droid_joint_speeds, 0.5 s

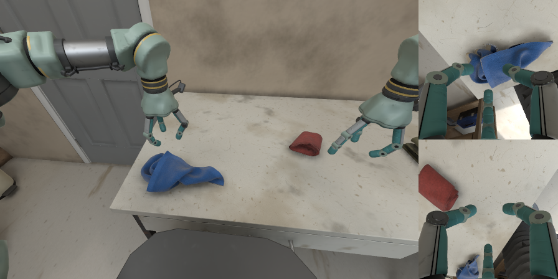R joints 113 56 -102 94 -117 118 9, 496 -360 934, 0 0 -100, -98 20 0, 81, tips 0 -30 146, 31 18 146, -70 40 147. L joints 112 36 -102 100 -107 106 -60, 496 178 924, 0 0 -100, 4 -100 0, 55, tips 0 35 147, 31 -18 147, -31 -17 147. Torso joints 229. Base. Head 6 42. Camera 109 8 1271, 74 8 -67, 10 -99 0

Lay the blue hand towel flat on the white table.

[0.00, 0.00, 0.00, 0.00, 0.00, 0.00, 0.00, 0.43, 0.000, 0.000, 0.000, 0.000, 0.000, 0.000, 0.000, 0.000, 0.000, -0.19, -0.03, -0.03, -0.58, 0.36, 0.16, -0.62, 0.62, 0.000, 0.000, 0.000, 0.000, 0.000, 0.000, 0.000, 0.000, 0.000, 0.000, 0.000, 0.000, 0.000, 0.00, 0.00]
